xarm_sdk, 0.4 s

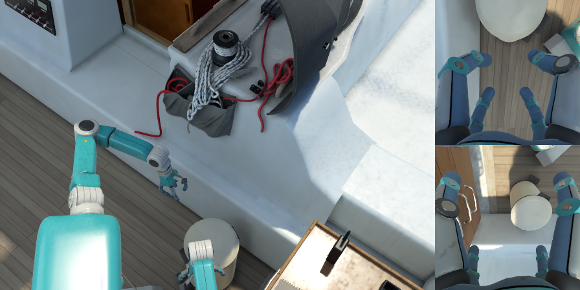R 418 21 773, 0 0 -100, 0 100 0, 126, tips 0 -73 123, 72 0 123, 0 72 123, -72 0 123. L 358 428 641, 25 -20 -95, 6 -97 22, 61, tips 0 41 124, 34 0 124, 0 -34 124, -34 0 124. Camera 375 -470 2248, 9 56 -82, 99 -13 2
right.set_servo_cartesian([418.3, 20.6, 772.5, 180.0, -0.1, -180.0])
right.set_gripper_position(850)
right.move_thumb(0.0, -72.5, 123.2)
right.move_index(72.4, 0.0, 123.3)
right.move_middle(0.0, 72.4, 123.3)
right.move_ring(-72.4, 0.0, 123.3)
left.set_servo_cartesian([358.5, 427.9, 640.7, 166.8, -13.2, 6.4])
left.set_gripper_position(414)
left.move_thumb(0.0, 40.9, 123.6)
left.move_index(34.0, 0.0, 123.6)
left.move_middle(0.0, -34.0, 123.6)
left.move_ring(-33.9, 0.0, 123.6)

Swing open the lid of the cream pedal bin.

right.set_servo_cartesian([418.3, 20.4, 772.5, 180.0, -0.1, -180.0])
left.set_servo_cartesian([325.1, 375.5, 563.3, 161.0, -18.3, 9.8])
left.set_gripper_position(126)
left.move_thumb(0.0, 22.8, 120.5)
left.move_index(14.4, 0.0, 117.1)
left.move_middle(0.0, -14.4, 117.1)
left.move_ring(-14.3, 0.0, 117.1)
